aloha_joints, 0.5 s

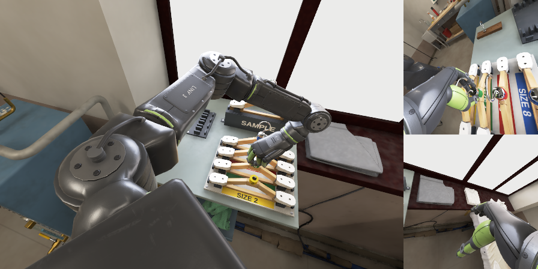R joints 94 27 -65 88 -120 96 -128, 579 -114 399, 0 0 -100, 100 0 0, 96, tips 15 -12 123, 21 106 124, 4 106 125, -13 107 122, -28 104 102. L joints 88 31 -109 80 107 -104 -157, 434 231 124, 0 0 -100, 91 -41 0, 15, tips 19 -31 124, 24 -64 125, 6 -59 124, -10 -43 56, -22 -42 51. Torso joints 474. Base. Head 54 48. Camera 72 63 645, 39 54 -74, 81 -59 0
[1.543, 0.547, -1.910, 1.392, 1.866, -1.807, -2.736, 0.16, 0.019, -0.031, 0.124, 0.024, -0.064, 0.125, 0.006, -0.059, 0.124, -0.010, -0.043, 0.056, -0.022, -0.042, 0.051, 1.637, 0.479, -1.134, 1.533, -2.088, 1.678, -2.230, 1.00, 0.015, -0.012, 0.123, 0.021, 0.106, 0.124, 0.004, 0.106, 0.125, -0.013, 0.107, 0.122, -0.028, 0.104, 0.102, 0.474, 0.000, 0.000, 0.000, 0.944, 0.833]

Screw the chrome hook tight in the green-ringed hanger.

[1.543, 0.543, -1.910, 1.392, 1.859, -1.812, -2.747, 0.26, 0.018, -0.025, 0.124, 0.024, -0.070, 0.126, 0.006, -0.065, 0.124, -0.010, -0.043, 0.055, -0.021, -0.042, 0.051, 1.637, 0.479, -1.135, 1.533, -2.088, 1.677, -2.230, 1.00, 0.015, -0.012, 0.123, 0.021, 0.106, 0.124, 0.004, 0.106, 0.125, -0.013, 0.107, 0.122, -0.028, 0.104, 0.102, 0.474, 0.000, 0.000, 0.000, 0.943, 0.833]
